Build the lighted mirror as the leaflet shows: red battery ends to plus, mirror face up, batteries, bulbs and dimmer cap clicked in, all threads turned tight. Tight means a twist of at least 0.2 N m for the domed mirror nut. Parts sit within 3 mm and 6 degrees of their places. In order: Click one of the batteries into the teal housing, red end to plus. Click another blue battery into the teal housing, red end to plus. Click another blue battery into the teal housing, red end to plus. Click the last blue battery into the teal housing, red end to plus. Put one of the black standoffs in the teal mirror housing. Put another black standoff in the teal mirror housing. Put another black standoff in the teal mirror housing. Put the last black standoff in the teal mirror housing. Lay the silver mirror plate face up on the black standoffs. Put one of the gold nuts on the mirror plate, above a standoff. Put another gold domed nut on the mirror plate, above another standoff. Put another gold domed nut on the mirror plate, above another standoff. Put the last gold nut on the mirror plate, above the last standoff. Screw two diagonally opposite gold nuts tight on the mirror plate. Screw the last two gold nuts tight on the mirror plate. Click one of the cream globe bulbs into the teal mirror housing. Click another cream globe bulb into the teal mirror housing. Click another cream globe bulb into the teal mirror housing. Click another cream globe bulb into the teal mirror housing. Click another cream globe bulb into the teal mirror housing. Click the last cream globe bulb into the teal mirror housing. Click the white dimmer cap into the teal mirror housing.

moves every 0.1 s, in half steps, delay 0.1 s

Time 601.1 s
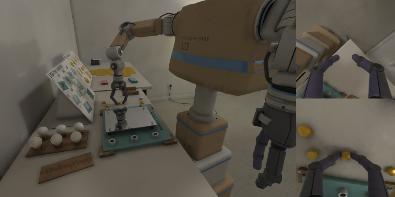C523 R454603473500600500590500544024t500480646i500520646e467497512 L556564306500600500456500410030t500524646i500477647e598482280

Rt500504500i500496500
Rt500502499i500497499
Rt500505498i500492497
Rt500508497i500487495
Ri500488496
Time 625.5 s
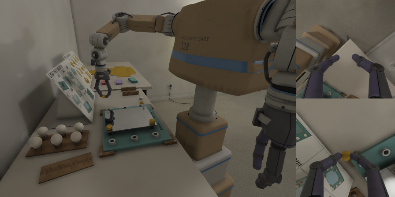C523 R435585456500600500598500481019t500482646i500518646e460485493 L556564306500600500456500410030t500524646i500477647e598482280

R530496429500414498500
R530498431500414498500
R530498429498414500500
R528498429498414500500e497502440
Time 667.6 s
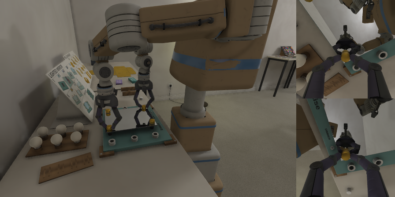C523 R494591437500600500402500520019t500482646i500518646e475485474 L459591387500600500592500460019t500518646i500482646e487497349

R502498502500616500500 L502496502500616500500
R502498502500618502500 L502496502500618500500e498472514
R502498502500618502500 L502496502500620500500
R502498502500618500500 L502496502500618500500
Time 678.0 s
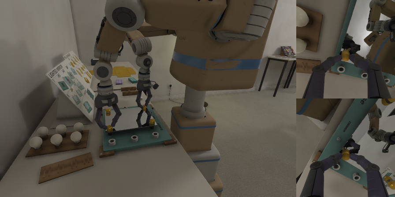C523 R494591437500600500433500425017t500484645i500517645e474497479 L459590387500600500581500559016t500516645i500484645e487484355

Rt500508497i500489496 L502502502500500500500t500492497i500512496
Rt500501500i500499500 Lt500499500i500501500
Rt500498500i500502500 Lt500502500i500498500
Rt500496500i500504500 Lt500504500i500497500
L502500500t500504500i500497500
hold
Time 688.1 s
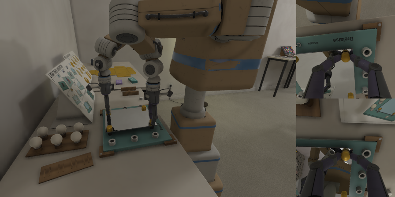C523 R448591424500600500495500600018t500482646i500518646e480498463 L504591400500600500498500400019t500518645i500483646e487492360

R506496499500614502500 L504496501500616500500
R504494501500614500500 L504496501500614500500e499478506
R504496501500616500500e507508491 L504496499500616500500
R506496501500616500500 L504496499500616500500
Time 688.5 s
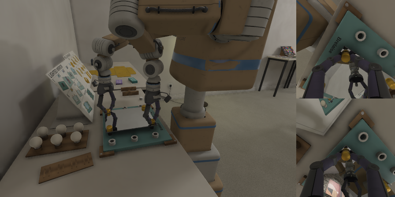C523 R448591424500600500571500570018t500483646i500518646e480501462 L504591400500600500424500434019t500518645i500483646e487489362

R506494501500616500500e503498493 L502496500500616500500
R506496501500618500500 L502496500500618500500
R506494501500618500500e503498493 L504496499500618500500
R506496501500616500500e503496493 L504496499500616500500
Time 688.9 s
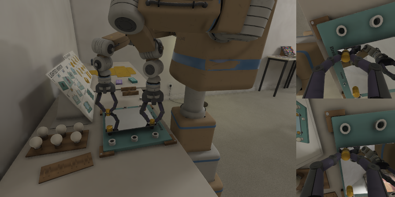C523 R448591424500600500600500493018t500482646i500517646e481501462 L504591400500600500401500513019t500518645i500483646e487486363

R506496499500616500500 L502496500500618500500e500492498
R506494499500616502500e503502495 L502496500500616500500
R506494499500616500500e502496498 L502496500500616500500
R504494501498616500500 L502496500500616500500e499502494
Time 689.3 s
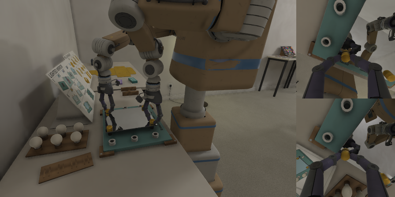C523 R448591424500600500560500420018t500482646i500517646e481501462 L504591400500600500445500584019t500518645i500483646e488484365

R504494499498616500500e503504495 L502496500500616500500e498510488
R504496499500618500500e507500493 L502496500500618500500
R506496499500616500500 L502496500500614502500e499504496
R506494501500616500500e503502495 L502496500500614500500
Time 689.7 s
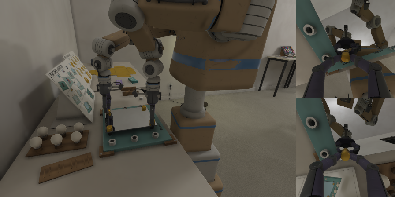C523 R448591424500600500481500402018t500481646i500516646e481501461 L504591400500600500525500597019t500518645i500483646e487485364

R504496501500618500500e503500495 L502496500500618500500
R504494499500616502500 L502496500500618500500e499500494
R506494499500618502500e504500497 L502496500500618500500
R506496499500616500500 L502496500500616500500e499496496
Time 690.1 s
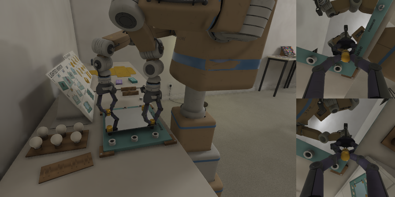C523 R448591424500600500413500451018t500482646i500516646e481501461 L504591400500600500590500544019t500518645i500483646e488484364

R506494499498588500500 L502496500500590500500
R506494501498546500500 L502496502500546500500
hold
hold
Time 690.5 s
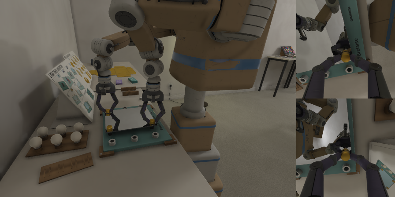C523 R448591424500600500401500490018t500482646i500517646e481502462 L504591400500600500600500504019t500518645i500483646e488484365

Rt500512496i500484494 Lt500489496i500516494
Rt500504499i500494498 Lt500496499i500506498
Rt500499500i500501500 Lt500501500i500499500
Rt500497500i500503500 Lt500503500i500497500
Rt500495500i500504500 Lt500504500i500496500
hold
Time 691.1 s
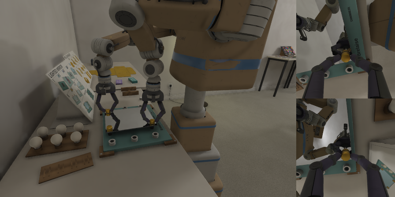C523 R448591424500600500401500490024t500480646i500520647e481502462 L504591400500600500600500505024t500521646i500480647e488484365

Rt500498500 Lt500501500
Ri500502500 Lt500501500i500498500
R503498504500492500500 L502498500500492500500
R502496502500454500500t500499500e501488494 L502498500500454500500
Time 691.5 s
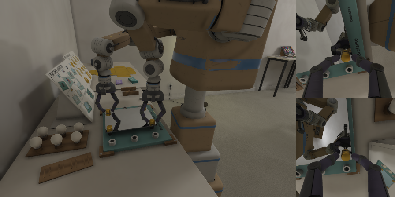C523 R448591424500600500401500489029t500477646i500523647e481502462 L504591400500600500600500505029t500523646i500477647e488484365

R504496501500412500500 L502496500500412500500
R504494501500390500500 L502496500500390500500
R505496503500386500500 L502496500500386500500
R504496501500388500500 L504496499500388500500
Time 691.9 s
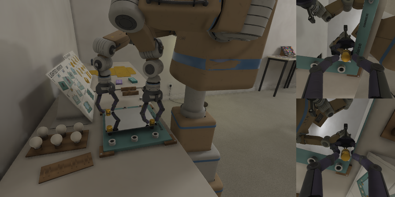C523 R448591424500600500426500433031t500476646i500523647e480498462 L504591400500600500578500562030t500523646i500477647e487487362

R505496503500388500500 L504498499500388500500
R504496501500386500500 L502498502500386502500
R502496502500386500500e504498497 L502498502500386502500e499512494
R504496501500386500500e501506496 L502496500500386500500
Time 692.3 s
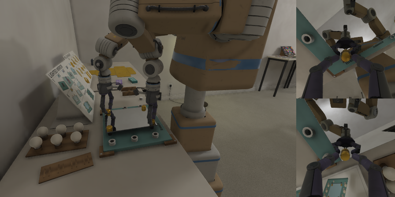C523 R448591424500600500499500400031t500476646i500523647e480495462 L504590400500600500508500600030t500523646i500477647e487490360

R505496503500386500500e500506498 L502496500500386500500
R502496502500386500500 L502498502498386500500
R504498501500386500500e501502496 L504498501498386500500
R505496503500386500500e502504500 L504498501500386500500
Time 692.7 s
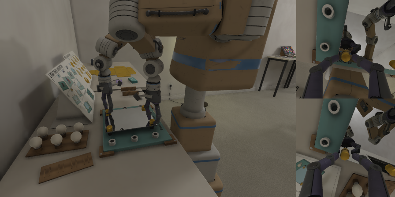C523 R448591424500600500573500432031t500476646i500523647e480495462 L504590400500600500431500573030t500523646i500477647e487493359

R505498503500388500500e500506498 L502498502500388500500
R502498502500388500500e503504495 L502498502500388500500
R502498502500386500500e501504494 L502498502500386500500e501502496
R502496502500386500500e504502497 L502498500500386500500e502492500
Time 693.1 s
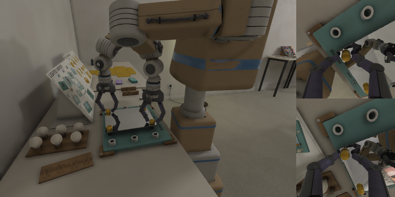C523 R448591424501600500600499508031t500476646i500523647e480495462 L504590400500600500400500499030t500523646i500477647e487496358

R503496504500388500500e501502496 L502498500500388500500
R503496504500386500500e502504498 L502496502500386500500
R502496502500386500500e502504498 L502496502500386500500e502496500
R504498501500388500500e504504497 L502498502500388500500
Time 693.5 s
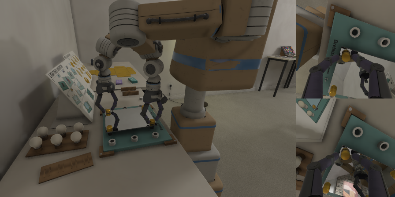C523 R448590424501600500562499579031t500476646i500523647e480495462 L504590400500600500433500426030t500523646i500477647e487496358

R504498501500386500500e503504495 L500498502500388500500
R502498502500388500500e502504498 L502498500500388500500e503504493
R502498502500386500500e502504498 L502500500500386500500e502490502
R502496502500386500500 L502498500500386500500
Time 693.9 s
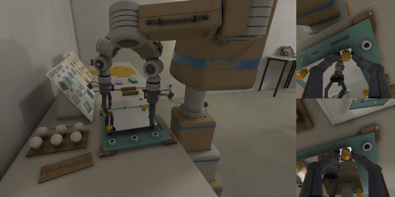C523 R448591424500600501485500599031t500476646i500523647e480495462 L504591400500600500508500400030t500523646i500477647e487495358

R502498502498394500500 L500498502500394500500
R504498501500430500500 L502498500500432500500
L502498500500474500500
hold
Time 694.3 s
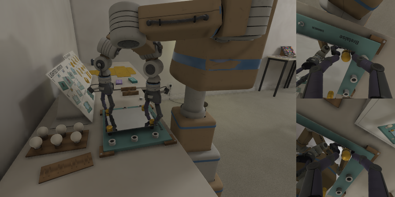C523 R448591424500600501430499572031t500476646i500523647e480493461 L504591400500600500564500423030t500523646i500477647e487497357

hold
Rt500506500i500495500 Lt500495500i500505500
R502498502
Rt500506500i500495500 L502498502t500495500i500505500
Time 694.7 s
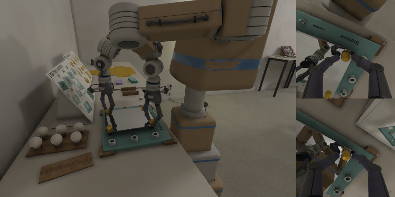C523 R448591424500600501431500572024t500480646i500521647e480493461 L504591400500600500564500423024t500520646i500480647e487497357

Rt500505500i500494500 Lt500501500i500505500
Rt500505498i500492497 Lt500497499i500504499
Rt500510495i500483493 Lt500491497i500512496
Rt500515493i500477489 Lt500484494i500519492
Ri500478490 Lt500483494i500521491
R504496501498506500500t500515494i500478490 L502498502500508500500i500521491
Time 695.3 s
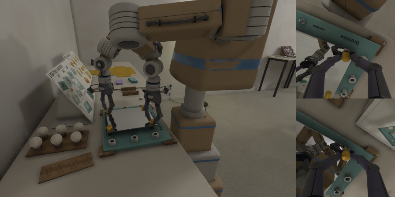C523 R448591424500600501431500572019t500483645i500518646e480493461 L504591400500600500564500423020t500519646i500483646e487497357

R504496501498546500500i500478491 L502498502500548500500t500484494e498486500
R502496502500590500500 L502498502500590500500i500522491
R504496501500612500500 L502498502500612500500
R504496501500616500500 L502498502500616500500
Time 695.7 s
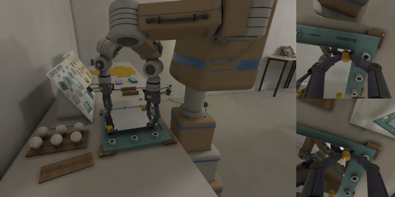C523 R448591424500600500467500594018t500483645i500518646e480496462 L504591400500600500526500403019t500518646i500483646e487494358

R504496501500618500500 L502498502500618500500e501484508
R504496501500616500500e509528491 L502498502500616500500
R506496501500616500500 L502498502500616500500
R507496503500616500500e501512496 L504496501500616500500e501480508
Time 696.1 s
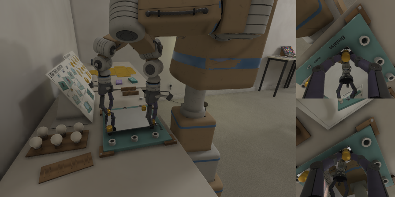C523 R448591424500600500550500587018t500483645i500518646e481501462 L504591400500600500444500417019t500519646i500483646e487491360

R506496501500616500500e503500495 L504496501500616500500
R506496501500618500500e503498495 L504498499500618500500
R508496501500616500500 L502498500500616500500
R508496499500618500500e503502493 L502498500500620500500
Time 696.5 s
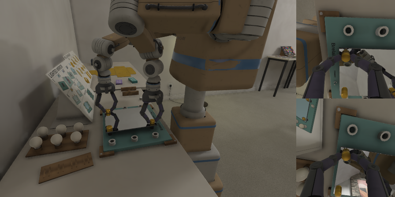C523 R448591424500600500598500520018t500483646i500518646e481501462 L504591400500600500401500487019t500519646i500483646e487487363

R506496499500614500500e505498495 L502498502500616500500
R506496499500614500500e503496492 L504498499500614500500
R506496499500616500500 L502496500500614500500e499498496
R506496499500616500500e505502495 L502496500500616500500
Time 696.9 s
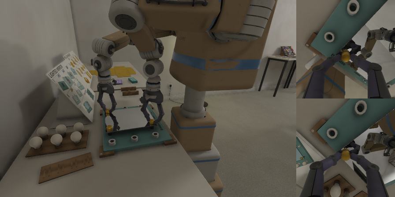C523 R448591424500600500580500440018t500482646i500517646e481501461 L504591400500600500425500566019t500518646i500483646e487485364

R506496499500616502500 L502498500502618500500
R506494499500618502500e501500496 L502498500500620500500e497504492
R506496499498616500500 L502496500500616500500
R504496499498618500500e499498494 L502498500500618500500
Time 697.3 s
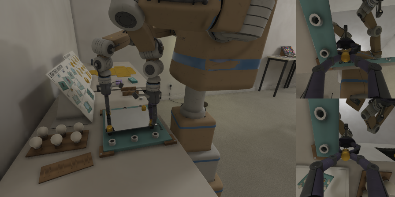C523 R448591424500600501506501400018t500482646i500517646e481502461 L504591400500600500501500600019t500518646i500482646e487485364

R504496499498614500500 L502498502500614500500e500504498
R504494499500616500500e505496493 L502496502500616500500
R504496499500616500500 L502498500502616500500
R504494499500618502500e503500495 L502498500500618500500
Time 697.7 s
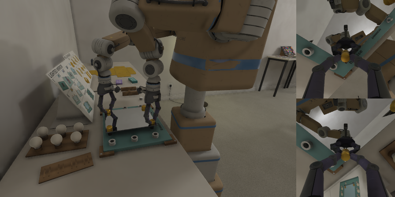C523 R448591424501600500429501429018t500482646i500517646e481501461 L504591400500600500575500566019t500518646i500482647e488484365

R504494499498616502500 L502496502500616500500
R504494499498606500500 L502496502500608500500
R504496499500568500500 L502498500500570500500
R504496499500526500500
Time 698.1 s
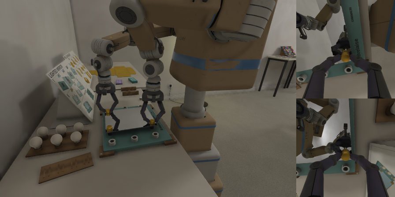C523 R448591424501600500400501500018t500482646i500517646e482503460 L504591400500600500600500493019t500518646i500482647e488481367

hold
hold
Rt500512496i500484494 Lt500489496i500517493
Rt500504499i500494499 Lt500496499i500506498
Rt500499500i500501500 Lt500501500i500499500
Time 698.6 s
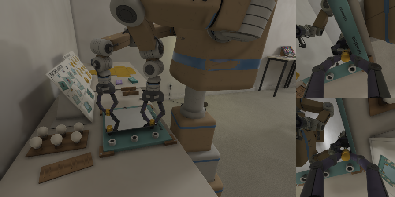C523 R448591424501600500400501506020t500482646i500518647e482503460 L504591400500600500599500488021t500519646i500482647e488481367

Rt500497500i500503500 Lt500503500i500497500
Rt500495499i500504499 Lt500505500i500495500
Rt500496500
Rt500498500i500503500
Rt500499500
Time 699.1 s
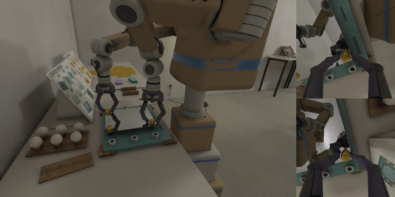C523 R448591424501600500400501506028t500477646i500522646e482503460 L504591400500600500599500488030t500523646i500477647e488481367

R505496503500492502500 L502496502500494500500
R505496503500452502500 L502496502500454500500
R505496503500410500500 L502496500500410500500
R504496501500386498500e500480498 L502496500500386500500
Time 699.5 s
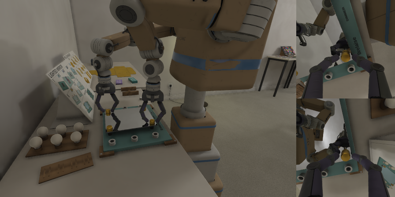C523 R448591424500600500402500482030t500476646i500523647e481502461 L504591400500600500599500511031t500524646i500476647e488483366

R504494501500384500500 L502498500500384502500
R504494501500382500500 L502496500500382502500
R505496503500386500500 L504496499500384500500
R504496501500382500500 L502496502500382500500
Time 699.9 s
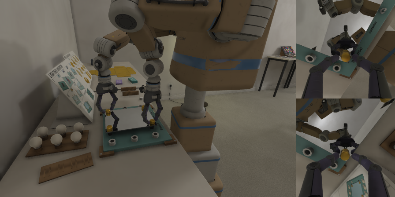C523 R448591424500600500448500415030t500476646i500523647e480497462 L504590400500600500558500581031t500524646i500476647e487486362

R505498503500382500500e500492498 L502498502500382500500
R504496501500384500500 L502498502500384500500
R504496501500386500500e499504494 L504498501500384500500e497514492
R502496502500386500500 L504498501498386500500
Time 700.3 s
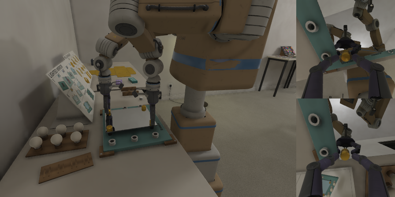C523 R448591424500600500531500405030t500476646i500523647e480495462 L504590400500600501476500597031t500524646i500476647e487490360

R503498504500384500500e499506496 L502498500498384500500
R505496503500384500500e502508498 L502498500500384500500
R505498503500382500500 L502498502500382500500
R504498501500382500500e501504494 L502498502500382500500
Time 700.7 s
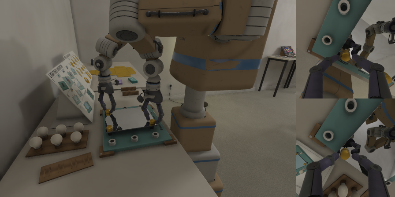C523 R448590424500600500592499461030t500476646i500523647e480495462 L504590400500600500411500545031t500524646i500476647e487494358

R504498501500384502500 L502498502500384502500
R502496502500384500500e503506495 L502498502500384500500
R503496504500382500500e501506496 L502496502498384500500e498494502
R504498501500384500500e503506495 L502498500498384500500e499488506
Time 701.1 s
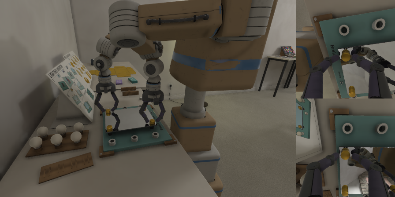C523 R448591424501600500590500543030t500476646i500523647e480495462 L504591400500600501407500464031t500524646i500476647e487496358

R503496504500382502500e499502496 L502498502500382500500
R503496504500384500500e501504496 L502498502500384500500e501508492
R502498502500382500500e501504496 L502498500500382500500e500494498
R502498502500384500500e503504495 L502498500500382500500
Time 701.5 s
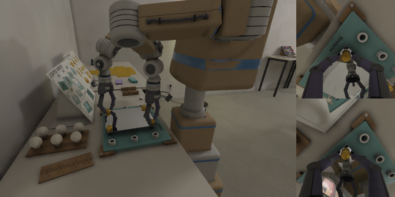C523 R448591424501600500526500597030t500476646i500523647e480495462 L504590400500600500467500406031t500524646i500476647e487495358

R502498502500384500500e503504493 L502498502500384500500
R502498502500384500500e504504497 L502498502500384500500e503510492
R504498501500390500500 L502498500500390500500e500492502
R504498501500428500500 L502498500500430500500
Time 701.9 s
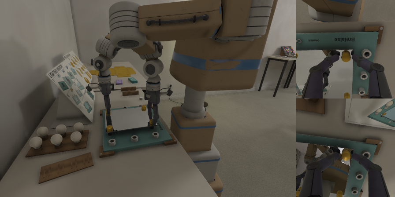C523 R448591424500600500445500584030t500476646i500523647e480495461 L504591400500600500549500413031t500524646i500476647e487496358

L502498502500474500500
hold
hold
Rt500504500i500495500 Lt500494500i500506500
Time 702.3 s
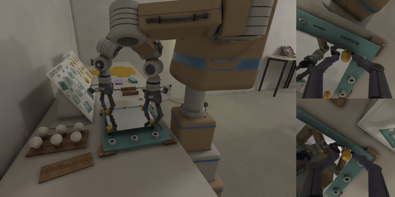C523 R448591424500600500429500570030t500476646i500523647e480494461 L504591400500600500566500425031t500524646i500476647e487495358

L502498500
Rt500504500i500495500 Lt500494500i500506500
Rt500504501i500500499 Lt500500499i500506500
Rt500504501i500500499 L500498500t500494498i500509497
